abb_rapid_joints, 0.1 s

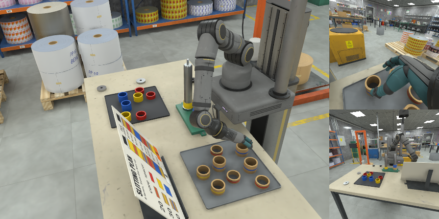R joints -24 47 19 102 32 65 -89, 210 291 869, -52 -32 -79, -52 86 0, 65, tips 13 1 104, 18 78 105, 3 78 105. Torso joints 571. Base. Camera 739 984 1646, -25 -77 -59, -93 35 -5
MoveAbsJ [-24.0,47.2,19.4,101.6,31.8,65.0,-89.3], vmax, fine, tool0;
g_MoveTo 64.6;
Set_thumb [12.7,0.6,104.2];
Set_index [18.2,77.9,104.8];
Set_middle [3.3,77.7,105.0];
Set_torso [570.6];
Set_base [0.0,0.0,0.0];

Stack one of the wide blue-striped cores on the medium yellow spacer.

MoveAbsJ [-24.1,47.8,19.6,102.1,32.0,63.7,-89.8], vmax, fine, tool0;
g_MoveTo 65.3;
Set_thumb [12.7,0.5,104.4];
Set_index [18.1,78.1,104.8];
Set_middle [3.4,77.5,105.0];
Set_base [0.2,0.1,0.0];
